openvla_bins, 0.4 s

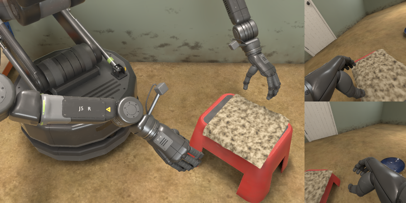R 110 131 864, 56 28 78, 55 58 -60, 41, tips 15 19 124, 21 75 125, 4 74 125, -13 75 122, -28 77 109. L 385 -38 1139, -6 87 49, -72 -38 58, 80, tips 15 0 124, 21 -94 125, 4 -94 125, -12 -95 121, -28 -95 107. Camera 1103, -3 -71 -71

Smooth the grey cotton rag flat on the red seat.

128 128 128 128 128 128 108 128 128 128 128 128 128 128 128 128 128 128 128 128 128 128 125 91 134 119 129 115 212 128 128 128 128 128 128 128 128 128 128 128 128 128 128 128
